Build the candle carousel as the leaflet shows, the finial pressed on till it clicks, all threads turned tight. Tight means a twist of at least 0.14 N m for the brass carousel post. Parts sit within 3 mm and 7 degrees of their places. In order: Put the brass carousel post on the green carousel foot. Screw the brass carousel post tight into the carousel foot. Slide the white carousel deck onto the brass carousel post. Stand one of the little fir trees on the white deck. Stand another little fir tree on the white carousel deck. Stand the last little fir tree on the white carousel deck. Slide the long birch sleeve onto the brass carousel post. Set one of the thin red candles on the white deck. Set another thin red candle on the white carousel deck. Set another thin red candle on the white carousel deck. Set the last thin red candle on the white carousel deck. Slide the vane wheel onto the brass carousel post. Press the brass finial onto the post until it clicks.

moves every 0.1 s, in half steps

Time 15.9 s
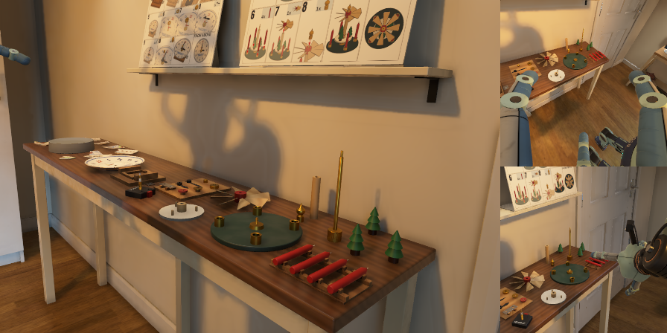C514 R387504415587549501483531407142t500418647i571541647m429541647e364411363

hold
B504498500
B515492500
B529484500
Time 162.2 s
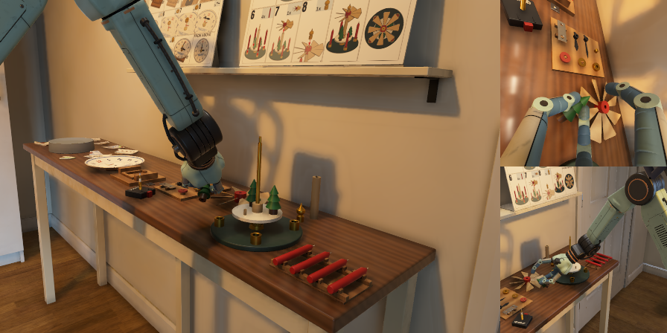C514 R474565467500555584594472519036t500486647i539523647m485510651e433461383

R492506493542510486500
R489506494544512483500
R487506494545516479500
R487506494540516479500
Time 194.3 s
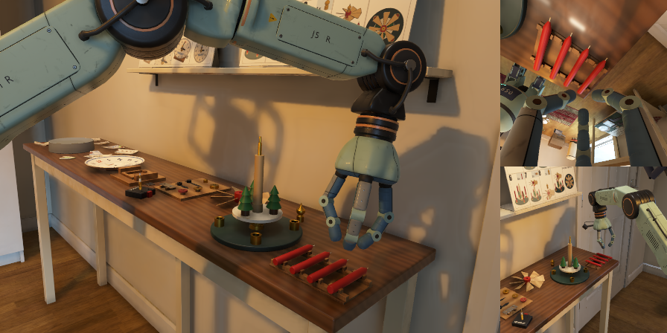C514 R539561377481597482570501428029t500478647i520511646m480511647e467486371

R504532493
R498516499
R498508499
hold
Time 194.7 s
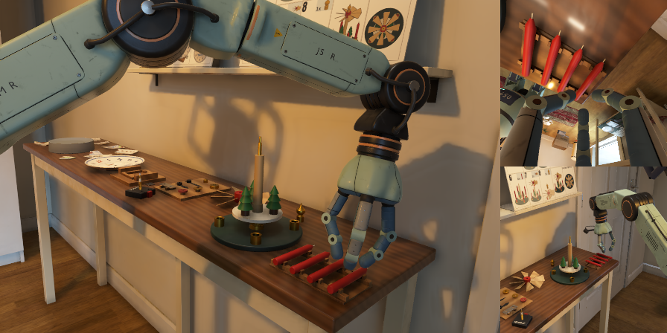C514 R539565376480596482568500427029t500478647i520511646m480511647e468488371

R502500501
hold
hold
hold
R500510500m501500500
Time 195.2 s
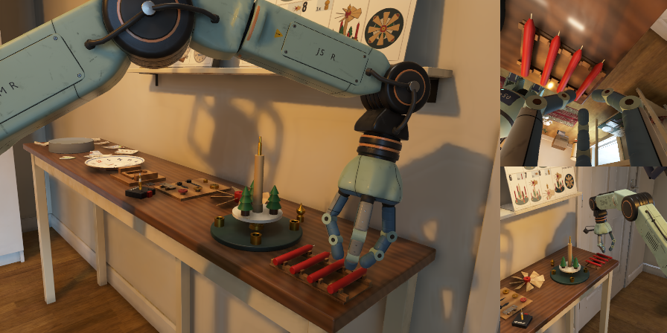C514 R539566376481596482568500427029t500478647i520511646m480511647e469488371

R501520503501500498500
R501528503
R500532500
R500528500
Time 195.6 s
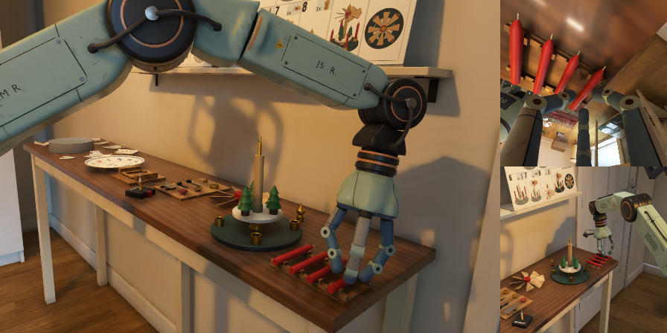C514 R540572376481597482568500427028t500478647i520511646m481511647e469489371

R500520500
R500510500
hold
hold
Rt500505500i497498501m505497500
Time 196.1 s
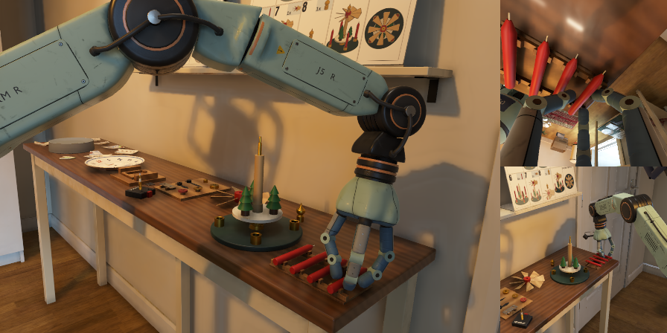C514 R540574376481597482568500427028t500478647i520511646m481511647e470490372

hold
Rt500505500i496498500m505497500
Rt500505500i495497500m505497500
Rt500503500i495497500m505497500
